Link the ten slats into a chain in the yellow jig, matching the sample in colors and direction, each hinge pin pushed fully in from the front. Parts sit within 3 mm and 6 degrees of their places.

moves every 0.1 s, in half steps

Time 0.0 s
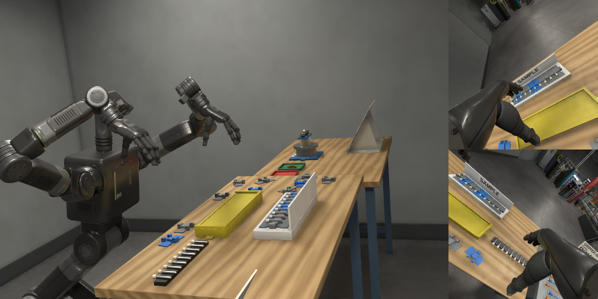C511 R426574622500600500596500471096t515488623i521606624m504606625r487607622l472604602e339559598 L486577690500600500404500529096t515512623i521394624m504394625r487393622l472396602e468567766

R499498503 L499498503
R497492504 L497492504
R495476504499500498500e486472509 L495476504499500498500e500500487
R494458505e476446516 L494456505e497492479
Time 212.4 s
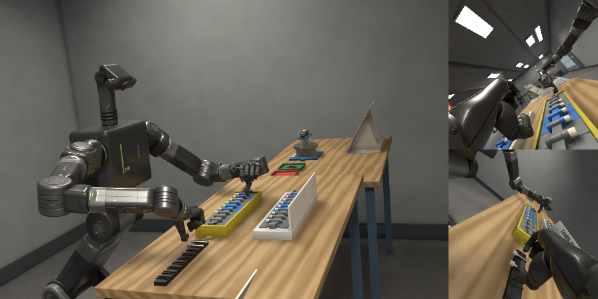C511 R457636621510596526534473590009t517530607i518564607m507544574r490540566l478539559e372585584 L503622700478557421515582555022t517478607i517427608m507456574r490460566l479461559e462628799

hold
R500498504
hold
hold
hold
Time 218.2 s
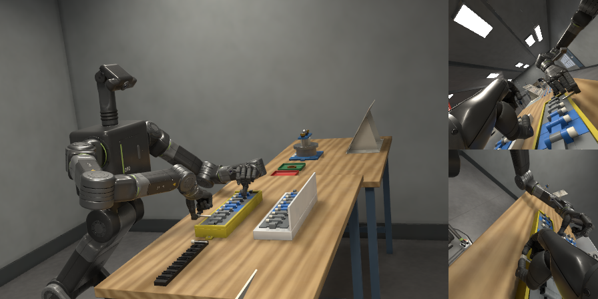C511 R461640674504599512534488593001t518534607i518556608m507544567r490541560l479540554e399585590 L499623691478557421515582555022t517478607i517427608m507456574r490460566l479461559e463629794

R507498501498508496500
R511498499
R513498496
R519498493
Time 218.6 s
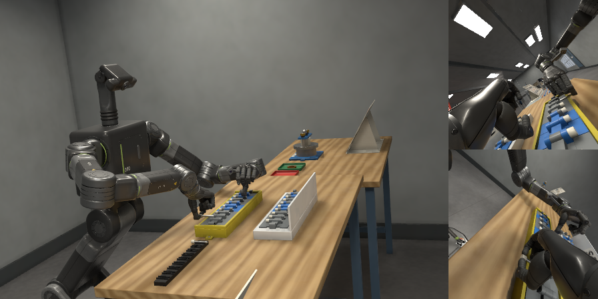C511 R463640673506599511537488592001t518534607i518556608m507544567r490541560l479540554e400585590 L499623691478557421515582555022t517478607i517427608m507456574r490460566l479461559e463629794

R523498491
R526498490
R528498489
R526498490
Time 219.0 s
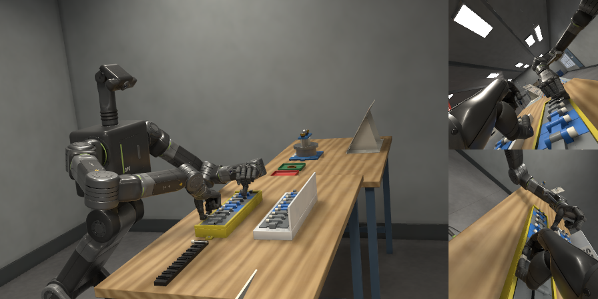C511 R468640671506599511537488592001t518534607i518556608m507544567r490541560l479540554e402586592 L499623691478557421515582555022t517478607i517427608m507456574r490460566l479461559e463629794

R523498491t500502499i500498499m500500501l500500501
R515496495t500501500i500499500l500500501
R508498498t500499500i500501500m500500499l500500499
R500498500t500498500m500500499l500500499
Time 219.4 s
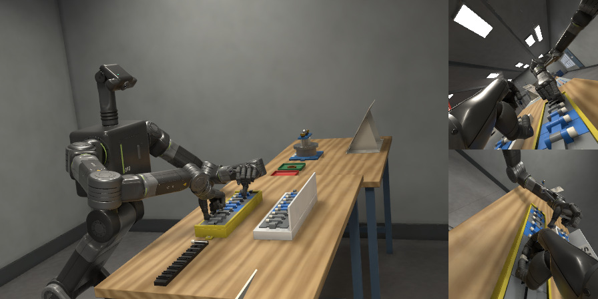C511 R472640670506599511537488592003t518533607i518557608m507544567r490541560l478540554e404586592 L499623691478557421515582555022t517478607i517427608m506456574r490460566l479461559e463629795

R492498502t500498500i500502500
R482498504496498502500t500497500i500503500
R475498503493496503500t500496500i499506500m500500501r500500501l501500501
R476500492489496505500t500498500m500500504r500500502l500500502e498480496
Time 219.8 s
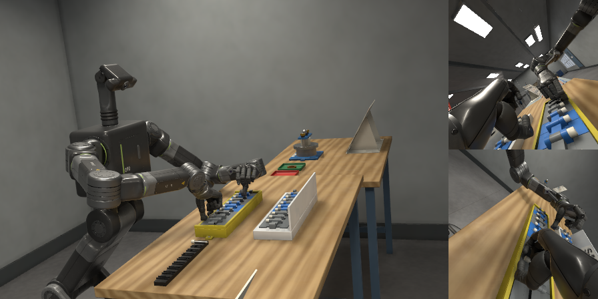C511 R469640670504600508535491593009t518529607i518562608m507544567r490541561l479540554e404585592 L499623691478557421515582555022t517478607i517427608m507456574r490460566l479461559e463629795

R483500479489498505500m499500506r500499503l500500503
R500500478491500504500r500499503
R514498482t499501499m500500503r500499503
R515498490m500500502r500500502l500500502
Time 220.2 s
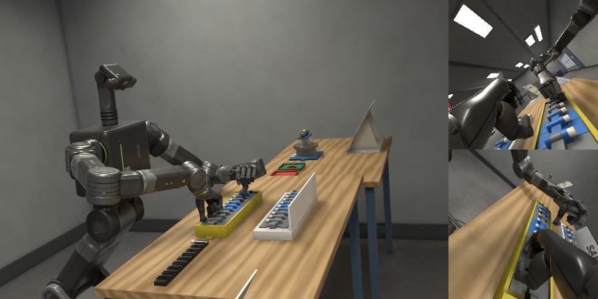C511 R470640666501600503535497594009t518530607i518564608m506543573r490540565l478540557e404583592 L499623691478557421515582555022t517478607i517427608m507456574r490460566l479461559e463629794

Rr500500502
hold
Rl501499501
hold
R496484502i500500499
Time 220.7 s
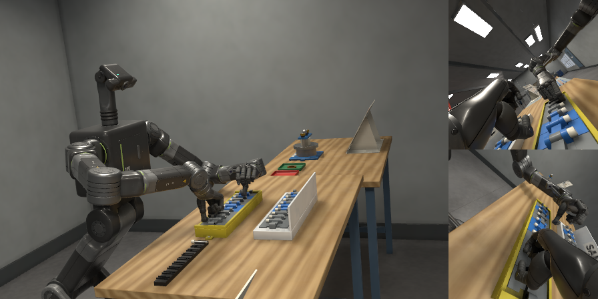C511 R470640666501600503535497594009t517530606i518564608m506543574r490540566l479539559e404583592 L499623691478557421515582555022t517478607i517427608m507456574r490460566l479461559e463629794

R494456501
R485446469507500497500
R473464415515498495500
R465486371523498491500e386514461
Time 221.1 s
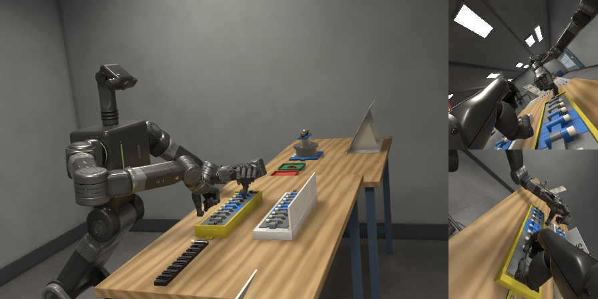C511 R467632655504599509534490593009t517530606i518564607m506543574r490540566l479539559e396582588 L500623692478557421515582555022t517478607i517427608m507456574r490460566l479461559e463629795

R463498354527500492500e386514470
R468506367525500492500
R473516393519500493500
R484520434511498495500
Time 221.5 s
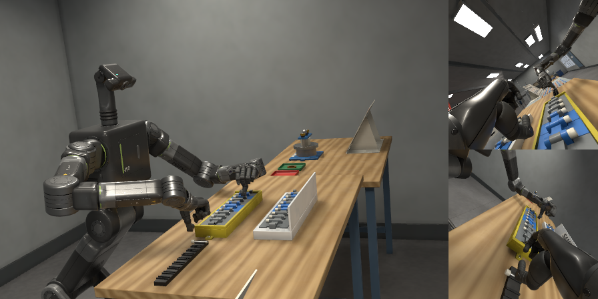C511 R461634631510596525533473590009t517530606i518564607m506543574r490540566l479539559e377585584 L499623691478557421515582555022t517478607i517427608m507456574r490460566l479461559e463629794

R492518470
R497512495
hold
hold
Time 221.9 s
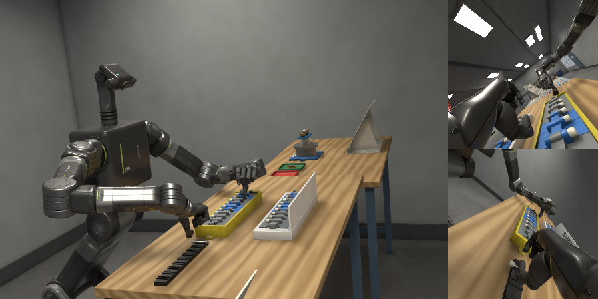C511 R460636629510596526533472590009t517530606i518564607m506543574r490540566l479539559e375586584 L499623691478557421515582555022t517478607i517427608m507456574r490460566l479461559e463629794

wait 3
R500496504
hold
hold
R499498503
hold
hold
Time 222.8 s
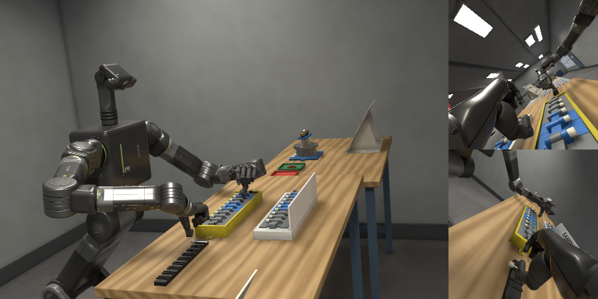C511 R460636629510596526533472590009t517530606i518564607m506543574r490540566l479539559e376586584 L499623691478557421515582555022t517478607i517427608m507456574r490460566l479461559e463629794

hold
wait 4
R496516500501502502500
R492536497
R491546500
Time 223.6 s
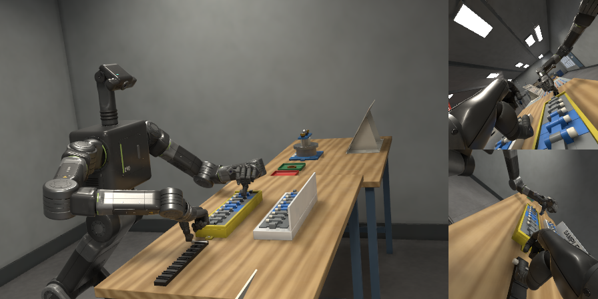C511 R460641629509596526534472590009t517530606i518564607m506543574r490540566l479539559e375587584 L499623691478557421515582555022t517478607i517427608m507456574r490460566l479461559e463629794

R495540504
R498526505
R499516503
R501512502
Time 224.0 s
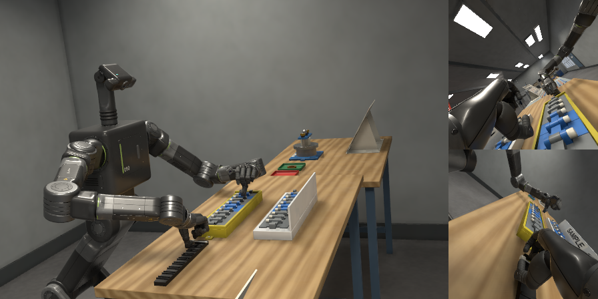C511 R459646629509596526534472590008t519530606i518564607m506543574r490540566l479539559e375589585 L499622691478557421515582555022t517478607i517427608m507456574r490460566l479461559e463629794

R503504501500500500500t498502501i500498501
R502500499t499504501i501496501
Rt498504500i500495500
Ri500494500
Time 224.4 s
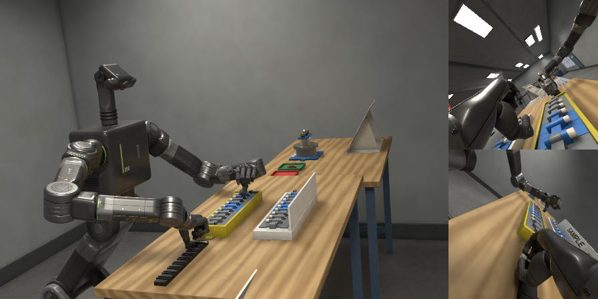C511 R459646629509596526534473590004t519533607i518561608m506543574r490540566l479539559e375590585 L499622691478557421515582555022t517478607i517427608m507456574r490460566l479461559e463629794

Rt498502500i500495500
Rt498502500i501495500
Rt498499499i500499499
Rt499502497i501497497m500500499r500500498l500500499
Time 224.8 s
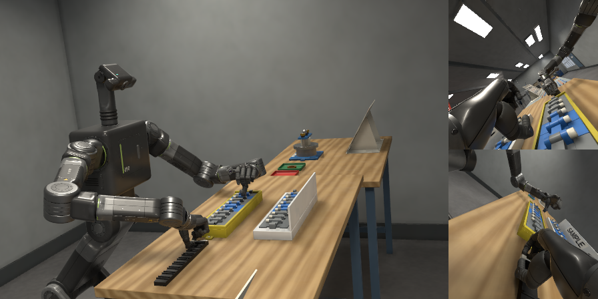C511 R459646629509596526534472590002t519533607i518557608m506543574r490540566l479539559e375590585 L499622691478557421515582555022t517478607i517427608m506456574r490460566l479461559e463629794

Rt499504497i501496497m500500497r500500497l500500497
Rl501500497
R503484501m500500497r500500497e504488498 L497498493
R501460502t498504499i500496499m500500497r500500497l501501498 L491498477
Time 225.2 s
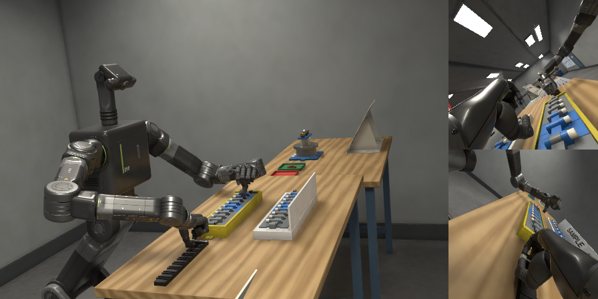C511 R459645629509596526534472590001t519534606i519556607m506543570r490540562l479539556e375589585 L499622690478557421515582555022t517478607i517427608m506456574r490460566l479461559e463629794

R500444522496498502500m500500497l500500498 L485498465
R492442557493498503500t500503499m500500497r500500497l500500498 L483498459
R488456595488498503500t500502499i500497498m500500497l500500498 L487498468
R483476621487498504500m500501498r500501499l500501499 L492498484
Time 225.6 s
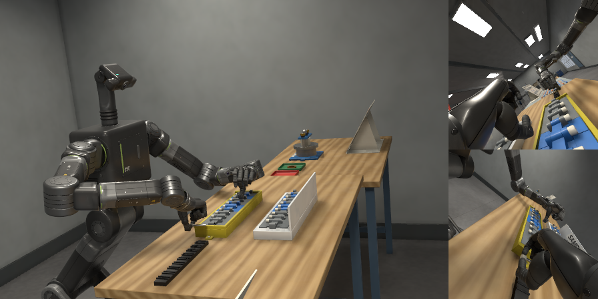C511 R458635642507598520534479592001t518534606i518556608m506544566r490540559l479540553e376585584 L496622683478557421515582555022t517478607i517427608m507456574r490460566l479461559e464630790

R480492634487498504500t500502499i500498499m500501500r500502500l500501500e546486504 L496498495
R480498634487500504500m500500501l500500501
R489508607488500503500
R505524557494500501500t501503499i501496498
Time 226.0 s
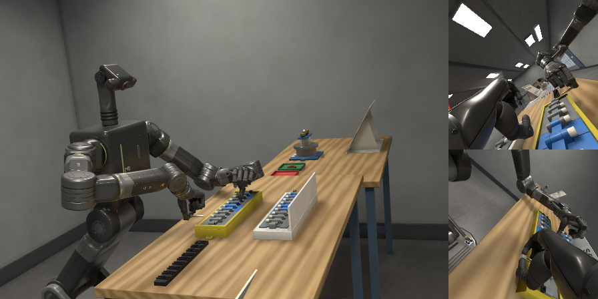C511 R455637665504599511534488593001t518534606i518557608m506544567r490542560l479540554e388583586 L496622682478557421515582555022t517478607i517427608m507456574r490460566l479461559e464631789

R512528516m500500499r499500499l500500499
R513516498500500500500t501502499i501497498
Rt500502499m500500501l501500500 L497498499
R502498499i500498499r500500501
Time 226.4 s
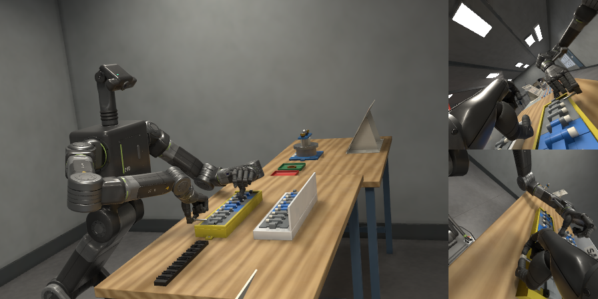C511 R457640665504599511533488594001t519534606i519556608m506544567r490541559l479540553e392585587 L496622682478557421515582555022t517478607i517427608m507456574r490460566l479461559e464631789

Rl500500501
hold
hold
hold
hold
L499498503
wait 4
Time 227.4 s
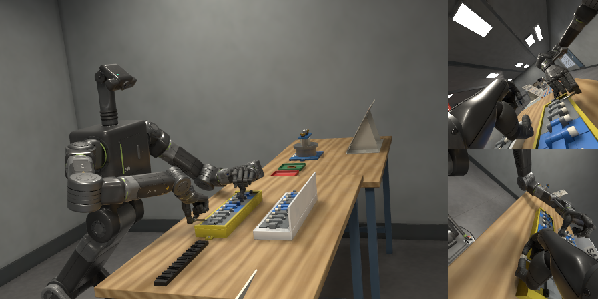C511 R458640665504599511533488593001t519534606i518557608m506544568r490541560l478540554e392585587 L496622682478557421515582555022t517478607i517427608m506456574r490460566l479461559e464631789

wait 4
R502496499500506500500
R505496497499510498500
R511496495
R515498495
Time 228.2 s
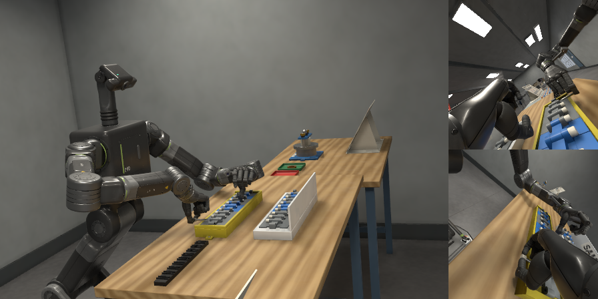C511 R459640664505599511537488592001t519534606i518557608m506544568r490541560l478540554e391585587 L496622682478557421515582555022t517478607i517427608m507456574r490460566l479461559e464631789

R519498493
R523498493
R529496491
R531498490
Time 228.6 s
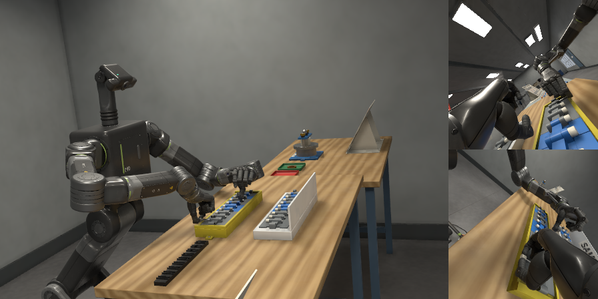C511 R464640663505599511537488592001t519534606i518557608m506544568r490541560l478540554e394585588 L496622682478557421515582555022t517478607i517427608m507456574r490460566l479461559e464631789

R524498491
R519498493t500501499
R512496497t500501500i500499500
R506498499t500499500i500501500
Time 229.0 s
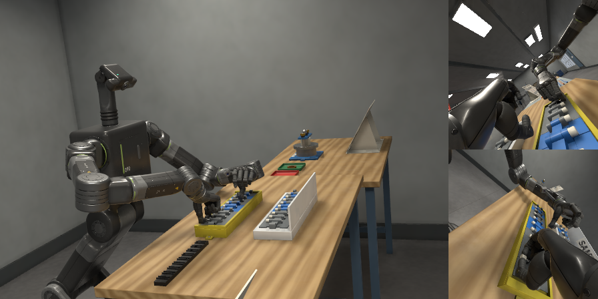C511 R468640661505599511537488592001t519534606i518557608m506544568r490541560l478540554e396586589 L496622682478557421515582555022t517478607i517427608m507456574r490460566l479461559e464631789

R500498500t500498500
R495498503t500498500i500502500
R484498503496498502500t500497500i500503500
R475498503493494503500t500496500i499506500m500500501r500500501l500500501e499486498
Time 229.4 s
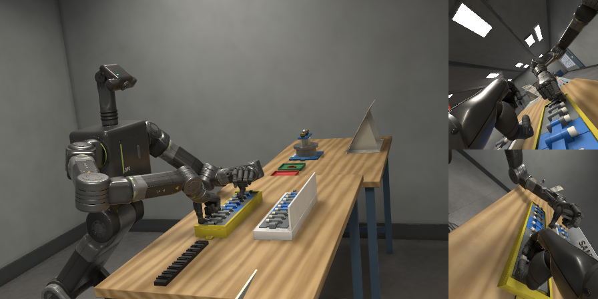C511 R468640661505599510537489592005t519531606i518559609m506544568r490541560l478540554e396586589 L496622682478557421515582555022t517478607i517427608m507456574r490460566l479461559e464631789

R475498494489494505500t499498500i499505499m500500504r500500502l501499502
R481500483489498505500m500500505r500500503l501498503
R500502476493500503500m500500504l501499503
R516500482r500500502
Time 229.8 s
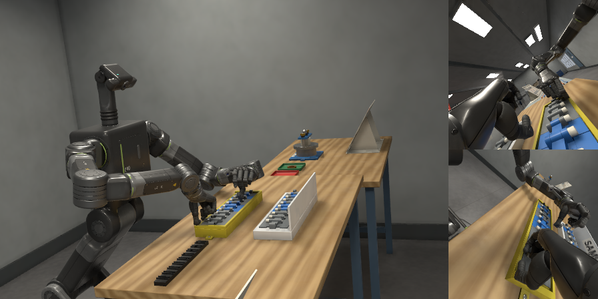C511 R464640658502600503535496594009t518530606i518564608m506544572r490541563l479539557e396583588 L496622682478557421515582555022t517478607i517427608m507456574r490460566l479461559e464630789

R515500490m500500502r500500502l500500502 L498498501
R507500497
Rl500500501
Rt499499501r500499501
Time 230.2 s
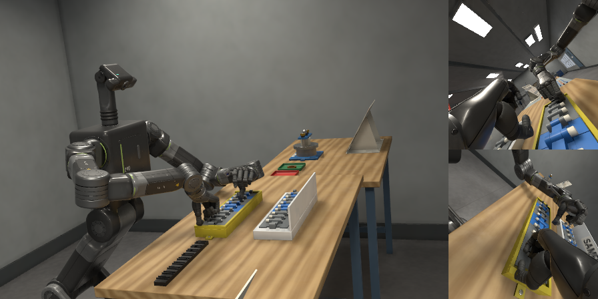C511 R466640657501600503535497594009t518530606i518564608m506543574r490541565l478539559e397583589 L496622682478557421515582555022t517478607i517427608m507456574r490460566l479461559e464630789

hold
R496486500t499496501i500503500r500499501 L500490509502500499500t500501500i500499500
R489458496t499495501 L500474524505500497500
R479420488500500500500t499494501i499506500 L512460554512500497500t499504500i499496500
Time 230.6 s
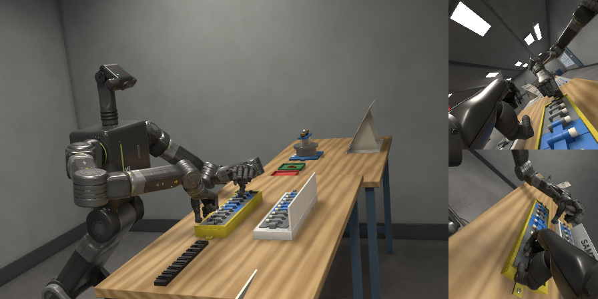C511 R465635656501600503535497594014t517526607i518567608m506543574r490540566l478539559e396582588 L497620685479559422516580557023t517479607i517426608m507456574r490460566l479461559e464629791

R469384477498500501500t499491501i499509500e464448486 L528458591517502494500t499504500e518444567
R466374470t500496499i499504500 L541462618523502493500t499504500i499496499
R469386473498500501500t499493500i499507500 L548466628525500492500t499505502i499496502
R477420480t500497499i500503500 L549468625528500493500t499505504i499496504
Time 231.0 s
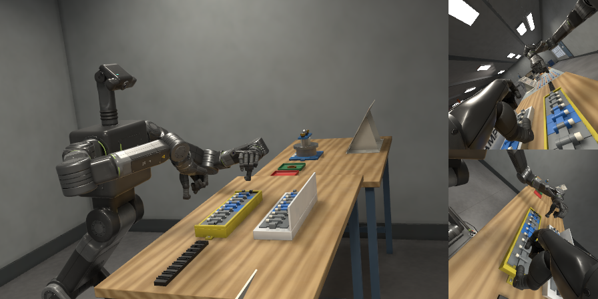C511 R459612650502600502535498594026t516519607i516575608m506544574r490540566l478539559e388573586 L505613709482572433519569569032t515485608i516421609m506456574r490460566l479461559e467617805

R488452488t499492505i499508505 L549468625528500493500t499506507i499495507
R495478494t499490510i499508510 L544468614526500494500t500504506i500496506e508438545
L536474594520500495500t500503505i500496505e507448532
Ri499504505 L524482564513502496500t500502504i500498504
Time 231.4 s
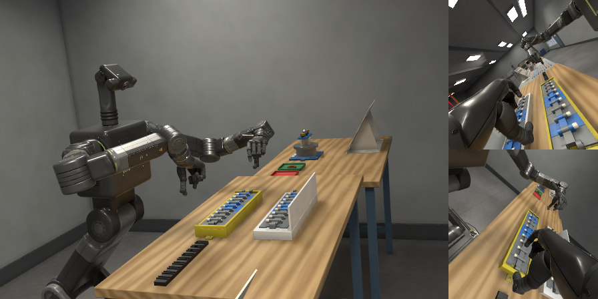C511 R458608649501600502535498594041t515508616i515584617m506544574r490540566l478539559e387571585 L514608731485582445522557579040t515491615i515415617m506456574r490460566l479461559e468606814

Rt499499502 L512490534508502498500i500499502
Rt500500501 L502496514
L500496504502500499500
hold
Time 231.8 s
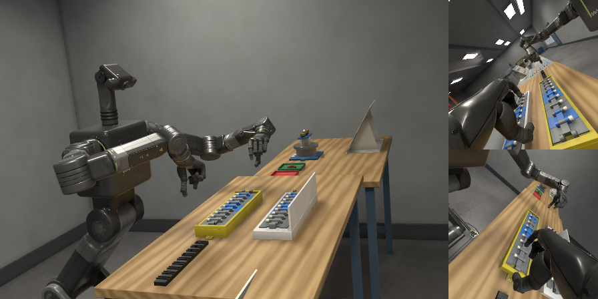C511 R458608649501600502535498594042t515508618i514586618m506544574r490540566l478539559e387571585 L516607734485584447522555581041t515491617i515415618m507456574r490460566l479461559e469603815

Ri501500500
L497498499
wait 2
L496498497
hold
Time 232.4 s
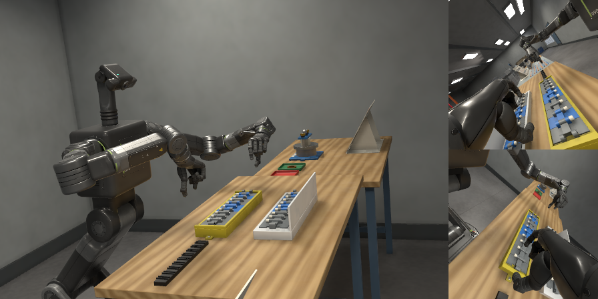C511 R458608649501600502535498594042t515508618i515586618m506544574r490540566l478539559e387571585 L515607734485584447523555581041t515491617i515415618m506456574r490460566l479461559e469603815

hold
hold
hold
hold
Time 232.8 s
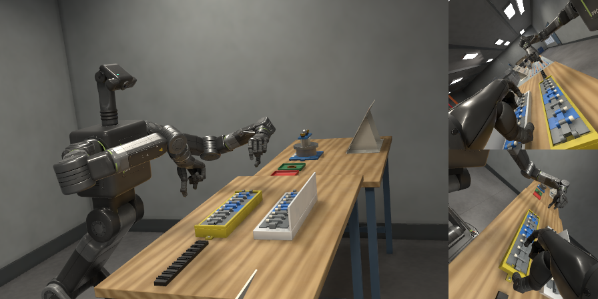C511 R458608649501600502535498594042t515508618i515586618m506544574r490540566l478539559e387571585 L515607734485584447523555581041t515491617i515415618m506456574r490460566l479461559e469603815

hold
hold
hold
